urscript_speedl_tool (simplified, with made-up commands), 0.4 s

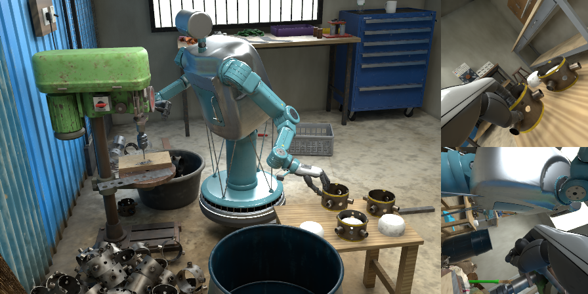R -317 689 2092, -3 51 -86, 60 -68 -42, 0, tips 13 49 121, 21 44 124, 3 50 126. L 371 813 1468, 43 89 -11, -87 45 20, 0, tips 15 -40 124, 20 -54 125, 4 -55 125. Base. Camera 897, -1 38 92, 100 4 0

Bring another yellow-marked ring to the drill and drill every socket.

right: speedl(in_tool([0.000, 0.000, 0.000, 0.00, 0.00, 0.00]), a=5)
right: rq_move(255)
right: set_thumb([0.000, 0.000, 0.000])
right: set_index([0.000, 0.000, 0.000])
right: set_middle([0.000, 0.000, 0.000])
left: speedl(in_tool([0.060, 0.169, -0.111, 0.05, 0.13, 0.24]), a=5)
left: rq_move(255)
left: set_thumb([0.000, 0.000, 0.000])
left: set_index([0.000, 0.000, 0.000])
left: set_middle([0.000, 0.000, 0.000])
set_base([0.000, 0.000, 0.000])
